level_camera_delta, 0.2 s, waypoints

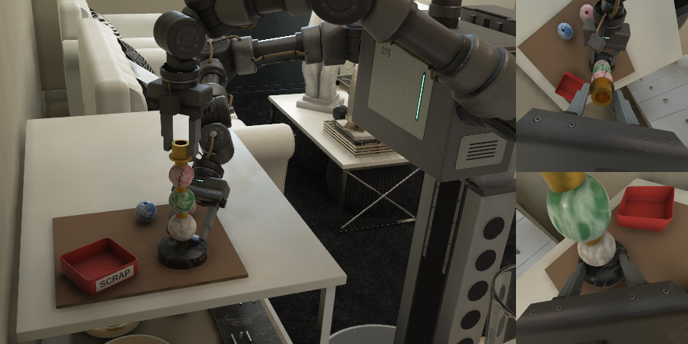R -119 633 1024, -24 63 -74, -95 0 30, 62. L -126 433 1002, 0 100 0, 91 0 -41, 44. Base. Camera 1483, 2 43 90, 100 -4 0

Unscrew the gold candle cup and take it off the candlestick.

R500504500501500500499 L500501500500500500479 B500500500
